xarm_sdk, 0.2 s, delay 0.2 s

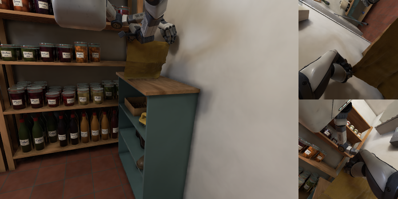R 249 62 1039, 5 87 -49, -1 49 87, 0, tips 15 40 126, 22 49 125, 4 49 127, -13 47 122, -28 48 109. L 505 65 1042, 37 -16 -91, -2 98 -18, 0, tips 15 -32 124, 21 -45 124, 4 -45 125, -12 -47 122, -27 -49 109. Camera -22 -865 982, 39 88 -29, 92 -39 6
right.set_servo_cartesian([248.8, 62.1, 1039.5, 119.3, 1.9, 177.9])
right.set_gripper_position(0)
right.move_thumb(14.6, 40.1, 125.5)
right.move_index(21.8, 49.5, 125.4)
right.move_middle(4.0, 48.7, 126.7)
right.move_ring(-12.7, 46.9, 121.6)
right.move_little(-28.0, 48.5, 109.3)
left.set_servo_cartesian([505.4, 65.4, 1041.6, -168.7, 21.3, -174.8])
left.set_gripper_position(0)
left.move_thumb(14.6, -32.0, 123.5)
left.move_index(21.2, -45.0, 123.8)
left.move_middle(4.0, -45.4, 124.5)
left.move_ring(-12.5, -46.9, 121.7)
left.move_little(-27.2, -49.0, 109.4)

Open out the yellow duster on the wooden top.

right.set_servo_cartesian([249.5, 17.5, 1004.2, 125.2, 1.5, 176.2])
right.move_thumb(16.7, 55.6, 120.2)
right.move_index(20.4, 41.9, 123.0)
right.move_middle(4.5, 42.9, 123.8)
right.move_ring(-12.6, 46.8, 121.5)
left.set_servo_cartesian([505.6, 20.2, 1005.1, -168.8, 21.1, -176.2])
left.set_gripper_position(3)
left.move_thumb(15.3, -35.5, 122.6)
left.move_index(21.0, -44.2, 123.3)
left.move_middle(4.0, -44.8, 124.3)
left.move_ring(-12.5, -46.8, 121.8)
left.move_little(-27.3, -48.7, 109.4)
